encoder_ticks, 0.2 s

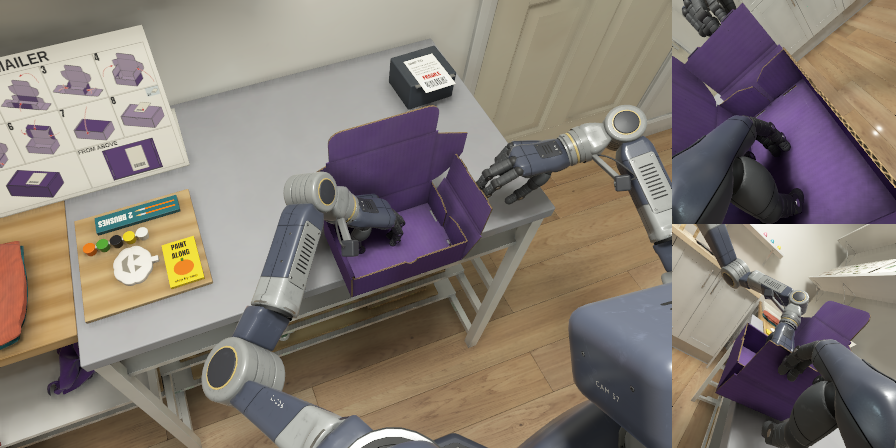R joints 53 54 -50 73 110 -91 -70, 501 -200 910, 7 53 -84, 12 84 54, 58, tips 15 10 124, 23 83 125, 6 82 125, -10 40 66, -21 39 60. L joints 23 64 -65 67 86 -77 -54, 537 28 817, 0 -1 -100, -2 100 -1, 49, tips 16 -18 123, 24 -82 126, 6 -83 125, -10 -41 66, -21 -40 59. Torso joints 477. Base. Camera 36 272 1715, 53 -17 -83, -34 -94 -2
2654,2665,1477,2883,3297,1008,1256,58,15,10,124,23,83,125,6,82,125,-10,40,66,-21,39,60,2306,2774,1310,2810,3027,1169,1430,49,16,-18,123,24,-82,126,6,-83,125,-10,-41,66,-21,-40,59,477,0,0,2048

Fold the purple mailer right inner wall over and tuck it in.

2571,2720,1463,2851,3286,988,1252,59,15,10,124,23,83,125,6,84,125,-10,40,65,-21,39,60,2309,2765,1302,2803,3017,1173,1420,76,14,7,123,24,-84,126,6,-84,126,-10,-40,66,-21,-40,59,476,0,0,2048
